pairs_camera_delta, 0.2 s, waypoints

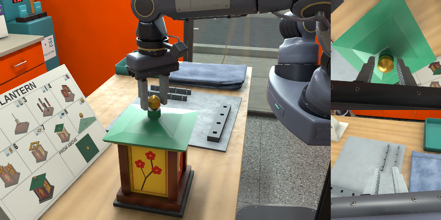R 204 -358 1235, -70 63 33, 2 -45 89, 24. L -27 -20 749, 1 89 45, -82 26 -51, 42. Base. Camera 582, -1 -89 -45

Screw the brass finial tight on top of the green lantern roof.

R: position x=+0 y=+0 z=+0 | L: position x=+0 y=+0 z=+0 rotation rx=+0.0 ry=-0.6 rz=-0.3 grip=-1 | base forward=+0 left=+0 turn_left=+0.0
